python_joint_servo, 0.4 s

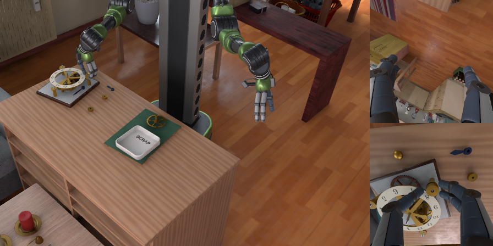R joints -11 6 88 -38 -108 -74, 480 -208 882, 0 0 -100, 23 97 0, 29, tips 0 -24 145, 12 22 146, -12 23 146. L joints 41 35 74 -29 -110 -44, 532 686 1057, 33 34 -88, -94 6 -33, 126, tips 0 75 145, 12 -74 147, -12 -74 147. Torso joints 746. Base. Camera 1766 919 2073, -68 -31 -67, -46 89 4
right.servo_j([-0.190, 0.107, 1.536, -0.663, -1.893, -1.284])
right.gripper.move(0.029)
right.move_thumb(0.000, -0.024, 0.145)
right.move_index(0.012, 0.022, 0.146)
right.move_middle(-0.012, 0.023, 0.146)
left.servo_j([0.715, 0.615, 1.283, -0.509, -1.922, -0.764])
left.gripper.move(0.126)
left.move_thumb(0.000, 0.075, 0.145)
left.move_index(0.012, -0.074, 0.147)
left.move_middle(-0.012, -0.074, 0.147)
torso.move(0.746)
base.move(0.000, 0.000, 0.000)

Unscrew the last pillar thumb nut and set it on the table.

right.servo_j([-0.191, 0.108, 1.535, -0.664, -1.895, -1.284])
right.gripper.move(0.020)
right.move_thumb(0.000, -0.019, 0.145)
right.move_index(0.012, 0.018, 0.146)
right.move_middle(-0.012, 0.019, 0.146)
